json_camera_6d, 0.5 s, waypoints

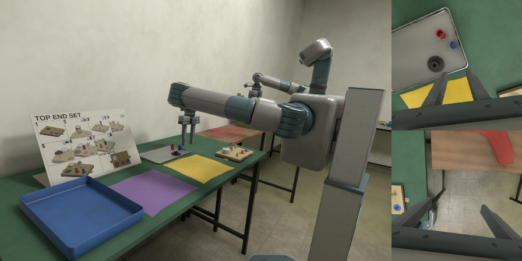R 436 -137 1695, -8 97 22, 66 -12 74, 128. L -48 74 1331, -7 97 23, 74 -10 66, 49. Base. Camera 448, 8 -97 -23
{"right": {"position": [0.436, -0.137, 1.695], "rotation": [-0.744, -0.205, 0.635, 0.663, -0.117, 0.739], "gripper": 0.128}, "left": {"position": [-0.048, 0.074, 1.331], "rotation": [-0.667, -0.218, 0.712, 0.741, -0.098, 0.664], "gripper": 0.049}, "base": [0.000, 0.000, 0.000]}

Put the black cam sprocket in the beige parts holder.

{"right": {"position": [0.436, -0.137, 1.695], "rotation": [-0.744, -0.207, 0.635, 0.663, -0.118, 0.739], "gripper": 0.128}, "left": {"position": [-0.114, 0.097, 1.310], "rotation": [-0.667, -0.220, 0.712, 0.740, -0.093, 0.666], "gripper": 0.049}, "base": [0.000, 0.000, 0.000]}
